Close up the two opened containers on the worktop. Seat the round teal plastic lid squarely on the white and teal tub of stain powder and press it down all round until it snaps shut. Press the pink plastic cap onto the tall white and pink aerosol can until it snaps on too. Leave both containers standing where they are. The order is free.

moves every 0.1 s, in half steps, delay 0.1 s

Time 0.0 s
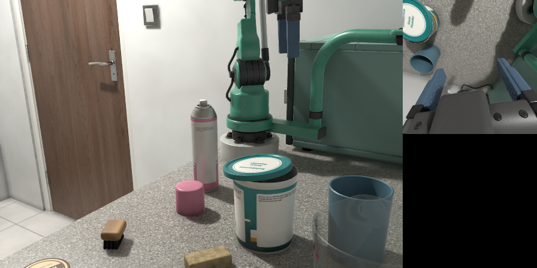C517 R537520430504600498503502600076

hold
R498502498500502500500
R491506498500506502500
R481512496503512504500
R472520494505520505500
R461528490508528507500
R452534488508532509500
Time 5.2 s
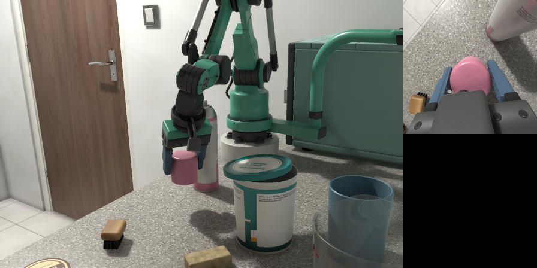C517 R488567426484592535591500541049

R481450514500460500497
R482450514500460500497
R483450516500462500500
R483450516500462500497
R482450514502462500500
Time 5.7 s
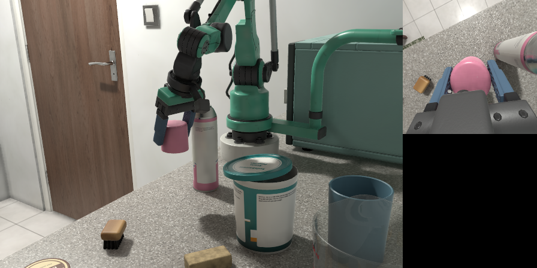C517 R482552430472592526568500574049

R482450514502462502497
R482452514500462502500
R482452514500462500500
R484452514500462500497
R489456515500462500500
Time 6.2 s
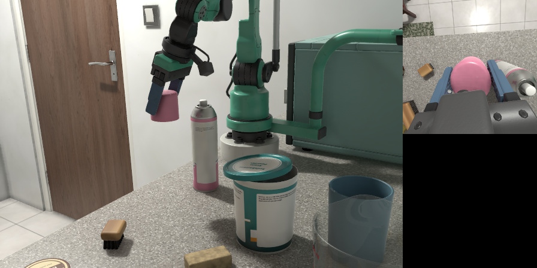C517 R478540433465592516542500591049

R497462515500462500500
R505470515500462500500
R516480517500462500500
R526488517500462500500
R536496517500462500500
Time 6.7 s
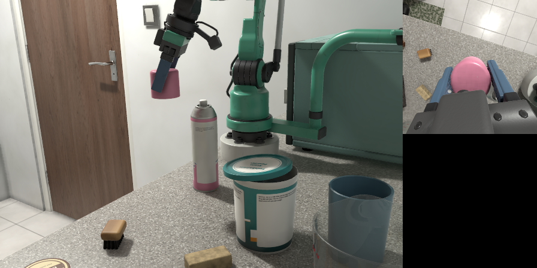C517 R481533438461592503507500600049

R543502518500462500500
R547508519500462500500
R547510519500462500500
R543508518500468500500
R536506515500474500500
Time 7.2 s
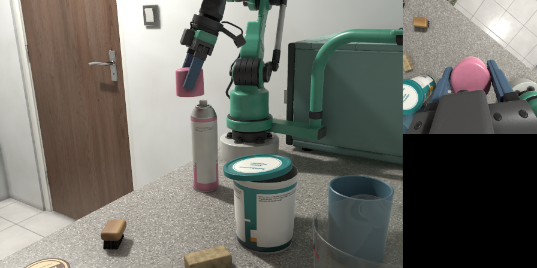C517 R494535443463592489471500596049

R524504509500482500500
R515502505500488500500
R507500503
hold
hold
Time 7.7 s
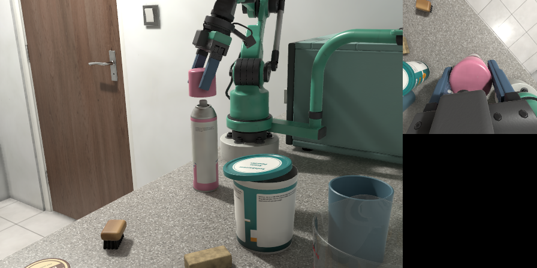C517 R497535444463592486464500593051

R500500500502500500506
R500500500502500500506
R500500500500500500506
R500502500498500500492
R500510500
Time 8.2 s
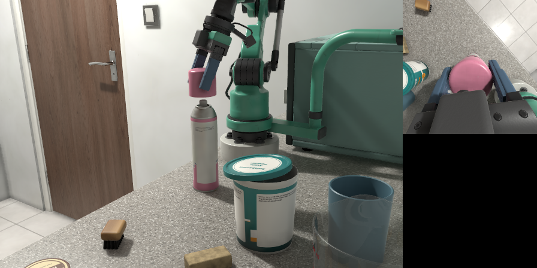C517 R497535444463592486464500593053

R500520500500500502500
R500530500501500504500
R502536500499500504500
R500532500
R500524500
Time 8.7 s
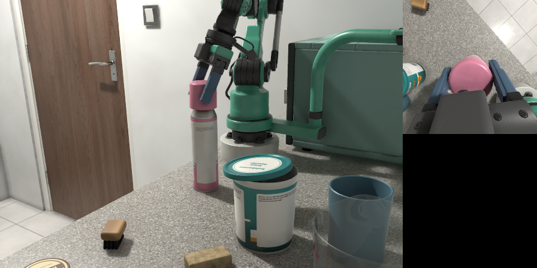C517 R497543444461591485464500593053

R500518500
R500516498
R498516498
R496520499
hold
